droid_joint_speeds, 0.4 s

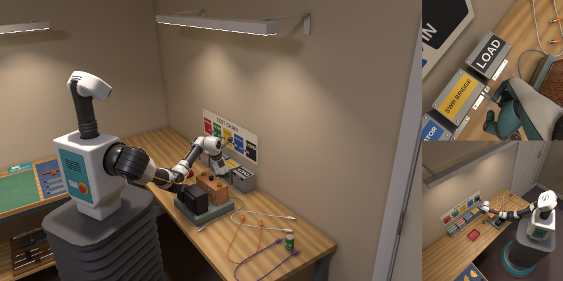R joints 45 -10 62 -11 -90 122, 653 -144 87, 49 50 -71, -20 -73 -65, 12, tips 18 28 106, 17 66 107, 7 43 75, -10 40 66, -21 39 60. Torso joints 363. Base. Camera -686 -1004 997, 75 51 -41, 54 -84 -6

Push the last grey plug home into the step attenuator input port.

[-0.11, 0.19, 0.60, 0.49, -0.25, -0.65, 0.86, 0.000, -0.006, -0.002, -0.001, 0.008, 0.000, 0.000, 0.000, 0.000, 0.000, 0.000, 0.000, 0.000, 0.000, 0.000, 0.000, 0.000, 0.000, 0.000]
